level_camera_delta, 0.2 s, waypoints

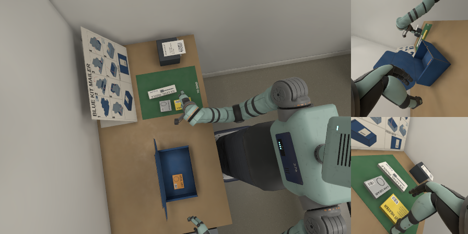R 57 1133 249, 0 100 0, -27 0 96, 81, tips 13 -9 104, 18 85 106, 3 88 106. L 97 1066 -305, -49 87 7, 39 29 -87, 40, tips 13 -13 105, 18 -65 105, 3 -66 105. Base. Camera 1209, 2 99 16, 100 -2 0

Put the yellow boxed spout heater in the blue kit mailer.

R506512517500508500500t500499500i500502500m500500500 L500500500500500500499t500500500i500500500m500501500 B500500500
